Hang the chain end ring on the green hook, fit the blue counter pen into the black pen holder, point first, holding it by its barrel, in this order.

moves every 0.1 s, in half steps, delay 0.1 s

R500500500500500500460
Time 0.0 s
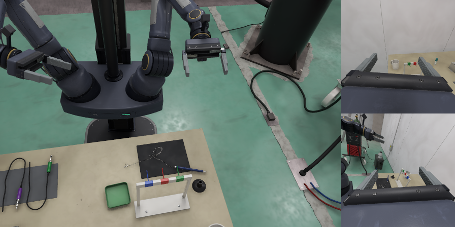C554 R436661395597510478484458410110e365648484 L544664405508509401401508493110e508663535

R506512497501496503460
R517532491500490507460
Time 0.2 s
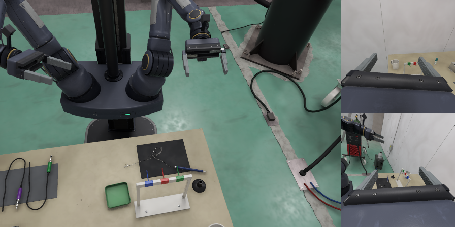C554 R436661395597510478484458410110e365648484 L544664405508509401401508493110e508663535

R529556482502484513500
R540578475504476516460
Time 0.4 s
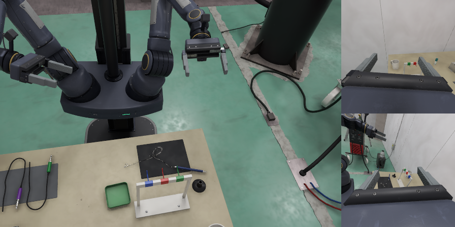C554 R438666394598514483490458410095e366647481 L544664405508509401401508493110e508663535

R545590470505474519460
R546596471504472521460
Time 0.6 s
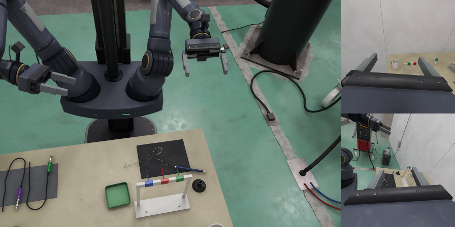C554 R442674391598520492501460409066e370643473 L544664405508509401401508492110e508663535

R545596473504472521460
R546596471504470521471
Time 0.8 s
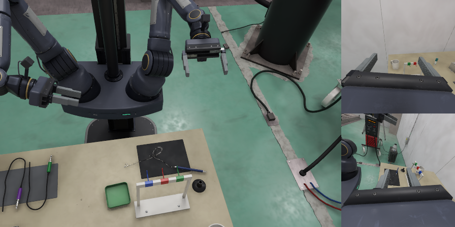C554 R447684388596527502513461409037e377640461 L544664405508509401401508493110e508663535

R545596470504470521500
R542594471504472521500
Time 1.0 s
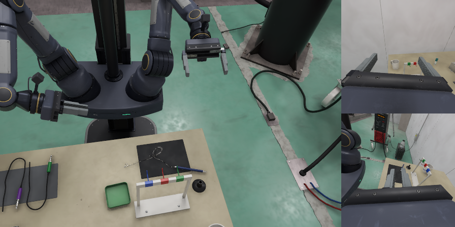C554 R452695385593534514526464410015e385639449 L544664405508509401401508492110e508663535

R544594472504472521500
R542592471504472521500
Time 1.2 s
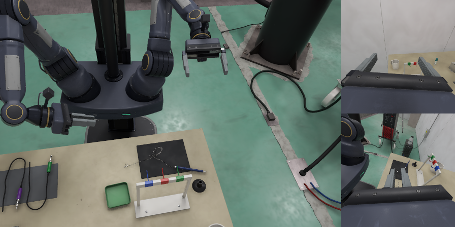C554 R457705382588541524538468413015e392641437 L544664405508510401401508492110e508663535

R542596471504472521500e577542406
R541594473504472521500
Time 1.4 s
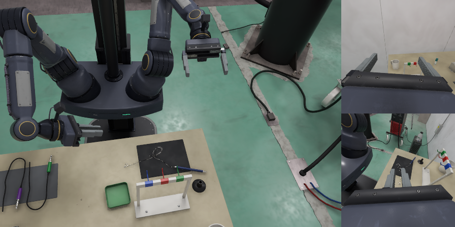C554 R461715378582547534549473417015e400644426 L544664405508510401401508492110e508663535

R541594473502472520500
R539592472502474520500
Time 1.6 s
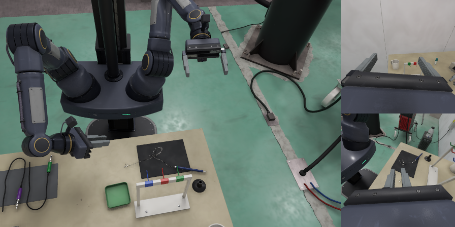C554 R466725375574552543560479423015e408650416 L544664405508510401401508492110e508663535

R539594472504472521500
R539594476504472521500
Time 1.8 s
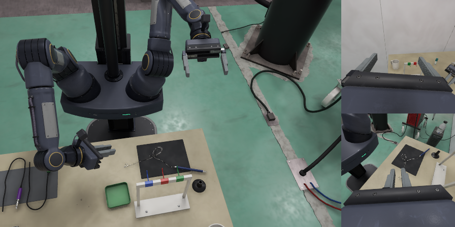C554 R470735372565557550569484429015e415656408 L544664405508510401401508492110e508663535

R535594488502474520500
R530594501503476518500e567576464
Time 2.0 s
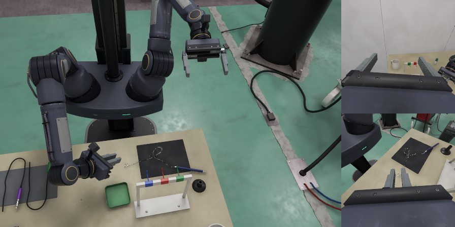C554 R474745370555560558577491437015e423665401 L544664405508510401401508492110e508663535

R521578512501480514500
R512556516501486510500
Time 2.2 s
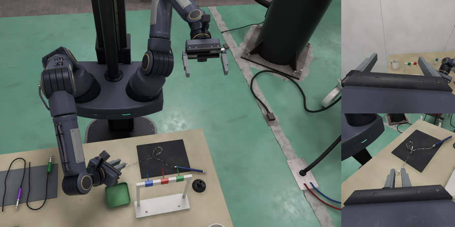C554 R477755370545563563583497444015e430674397 L544664405508510401401508492110e508663535

R505528512500492504500
R500512507
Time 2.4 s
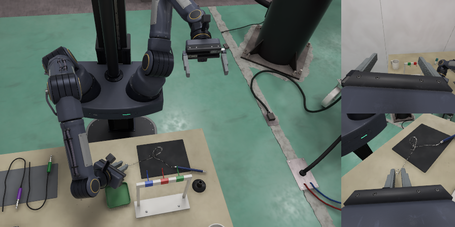C554 R478760372541564565585500447015e434678395 L544664405508510401401508493110e508663535

hold
hold
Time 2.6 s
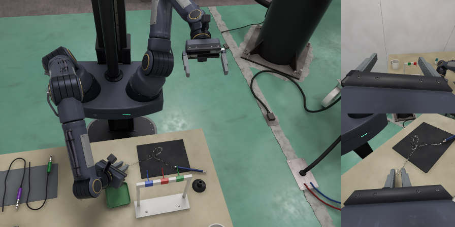C554 R478761372540564566586500448015e434679395 L544664405508510401401508493110e508663535

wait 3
R496498502
hold
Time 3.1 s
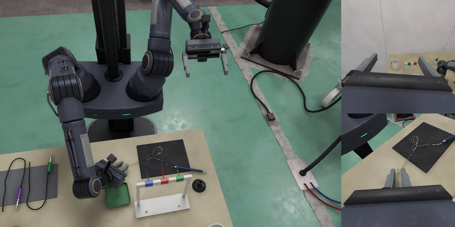C554 R478761372540564565585500448015e434679395 L544664405508510401401508493110e508663535

hold
R499498502
hold
R500500504500502500500
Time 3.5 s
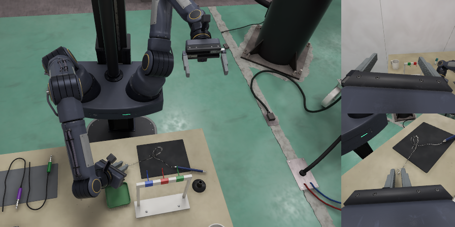C554 R478761372540564565585500448015e434679395 L544664405508510401401508493110e508663535

R500506507500508500500
R502514508499512502500
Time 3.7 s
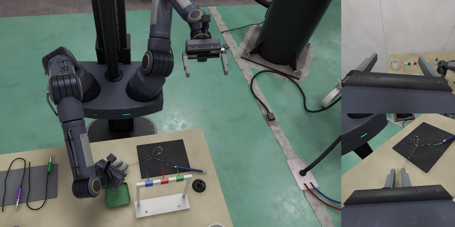C554 R478761372541564565585500447015e434679395 L544664405508510401401508493110e508663535

R502520508499512502500
R503520506500510500500
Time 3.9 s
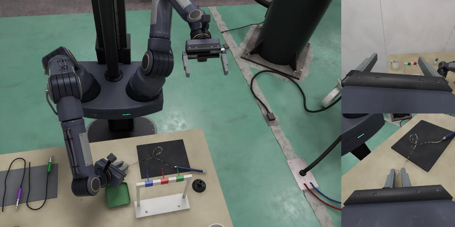C554 R478763373543565563582500443015e434678396 L544664405508510401401508493110e508663535

hold
R499504502500502500500
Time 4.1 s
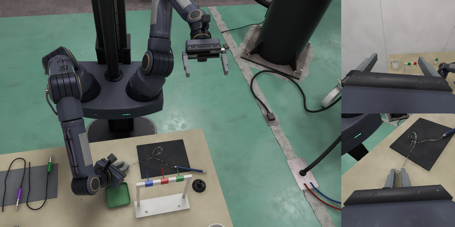C554 R479765373545564562580500441015e434678396 L544664405508510401401508493110e508663535

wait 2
R499504502499500502494
L499498502
hold
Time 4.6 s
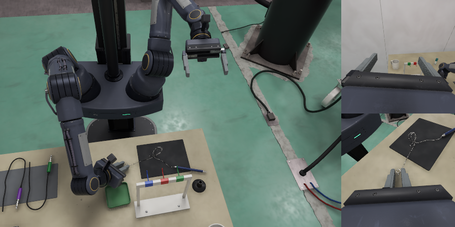C554 R479765373546564562580500440015e434678395 L544664405508510401401508493110e508663535

hold
R498504503500500500497
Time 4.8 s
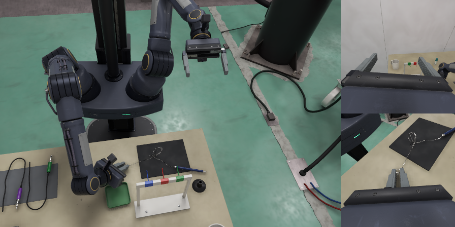C554 R479765373545565561580500440009e434678396 L544664405508510401401508493110e508663535

hold
R497504505500500500497
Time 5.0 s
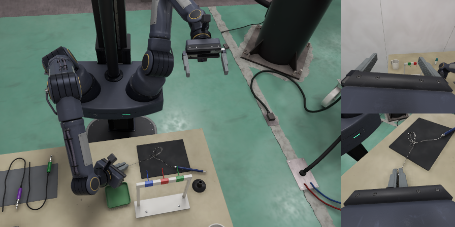C554 R479765373546564561580500440003e434678396 L544664405508510401401508493110e508663535

hold
hold
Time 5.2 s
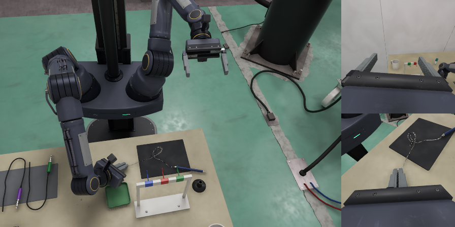C554 R479765373546564561580500440002e434678396 L544664405508510401401508493110e508663535

R498500503
R501482503499506502500
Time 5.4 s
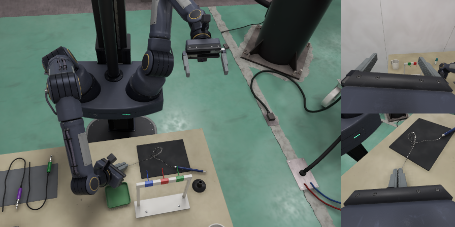C554 R479765373546564561580500440002e433678396 L544664405508510401401508493110e508663535

R504464500499512502504
R513464498496522502500
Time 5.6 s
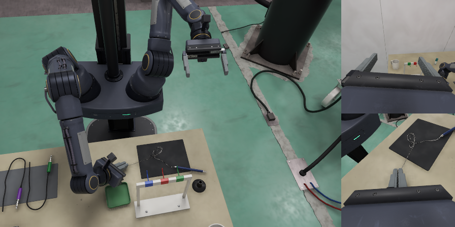C554 R479762373547565560578500438002e433677396 L544664405508510401401508493110e508663535

R518476497497532505500
R521484496496538507500
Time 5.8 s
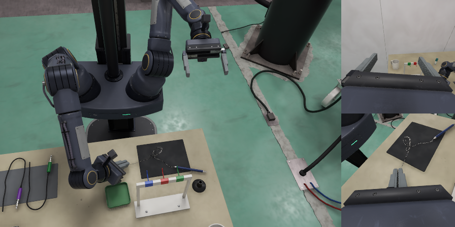C554 R481759373552566554572500431002e432672399 L544664405508510401401508493110e508663535

R521488496496538507500
R521488496496538507500
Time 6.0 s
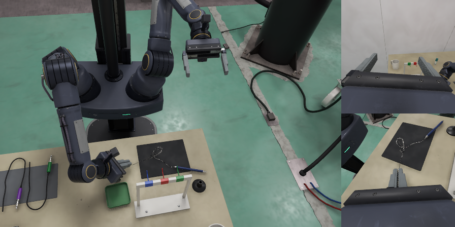C554 R483758372557568546562501421002e432668402 L544664405508510401401508493110e508663535

R519488495495538509500e508464539
R519488495495538509500e511466541
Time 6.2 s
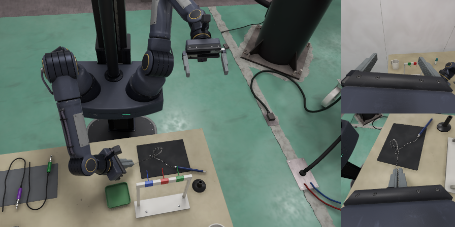C554 R486757372561570537550502413002e432664405 L544664405508510401401508493110e508663535

R519488495494538506500e509468540
R517488494494538506500
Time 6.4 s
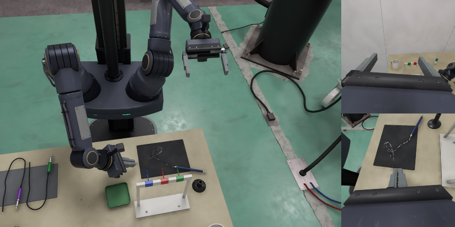C554 R488756371563573527537502407002e433661409 L544664405508510401401508493110e508663535

R517488494495538509500
R517488494495540509500
